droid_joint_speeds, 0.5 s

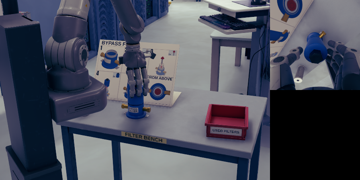R joints -40 28 -11 123 -1 35 118, 441 210 129, -1 -3 -100, -25 -97 3, 81, tips 0 -53 176, 30 50 178, 0 51 178, -30 50 178. Torso joints 859. Base. Camera -388 -1175 768, 48 80 -37, 85 -53 -3

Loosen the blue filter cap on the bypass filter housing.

[-0.09, 0.02, -0.11, -0.02, 0.09, 0.05, 0.33, 0.65, 0.000, 0.029, -0.002, 0.000, -0.021, -0.002, 0.000, -0.017, -0.001, 0.000, -0.020, -0.002, 0.000, 0.000, 0.000, 0.000]
